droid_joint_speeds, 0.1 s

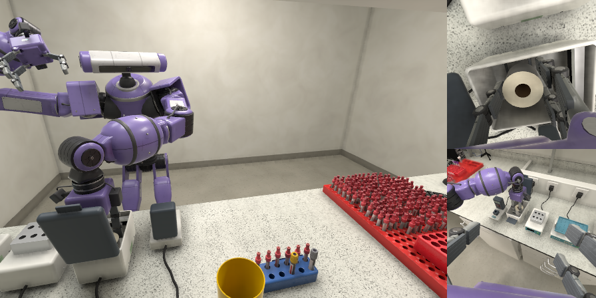R joints 44 97 55 135 -65 91 57, 370 -209 457, 70 37 -61, 30 -93 -22, 128. L joints 109 32 -69 54 -95 91 -45, 718 -3 67, 0 0 -100, -100 0 0, 59. Torso joints 440. Camera 1217 200 495, -91 21 -36, 22 98 0

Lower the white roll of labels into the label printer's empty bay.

[-0.01, 0.00, -0.01, -0.01, -0.01, -0.01, -0.01, 0.00, 0.00, -0.02, 0.00, -0.06, 0.00, -0.01, -0.04, 0.46, 0.000]
